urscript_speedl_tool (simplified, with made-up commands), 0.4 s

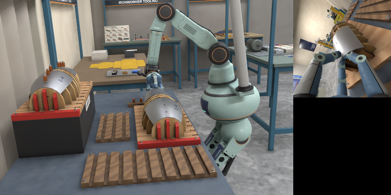R 29 403 1540, 8 21 -98, -2 98 20, 0, tips 0 -11 145, 5 3 145, -5 3 145. Base. Camera 517, -1 28 96, 100 5 0

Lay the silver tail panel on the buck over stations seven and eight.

speedl(in_tool([-0.001, 0.033, 0.010, -0.29, 0.01, 0.01]), a=5)
rq_move(215)
set_thumb([0.000, -0.036, 0.006])
set_index([0.041, 0.025, 0.010])
set_middle([-0.040, 0.025, 0.011])
set_base([0.000, 0.000, 0.000])
